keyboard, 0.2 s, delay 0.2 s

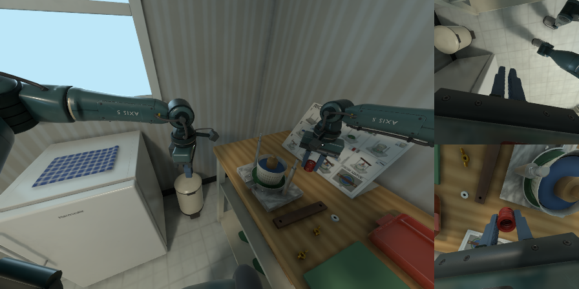R 340 363 395, 0 100 0, -82 0 57, 29. L -93 349 345, 0 100 1, -1 1 -100, 8. Base. Head 10 34. Camera 1392, 0 57 83, 100 0 0

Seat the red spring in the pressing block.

R> a37 r16 w20 q5 x29
